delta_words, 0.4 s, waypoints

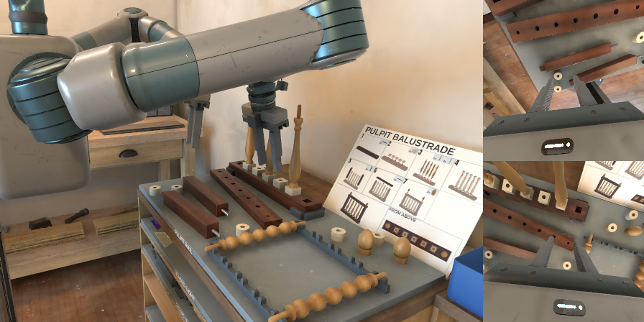R 86 311 973, 16 97 19, 62 5 -78, 50. L -147 301 1143, -10 99 -7, 36 -2 -93, 50. Base. Camera 497, 1 30 95, 100 -3 0

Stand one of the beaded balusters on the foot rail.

R right 52 down 28 near 162 tipnear 14 cw 3 tipleft 18 L right 88 down 31 near 141 tipnear 5 ccw 4 tipleft 12 B500500500
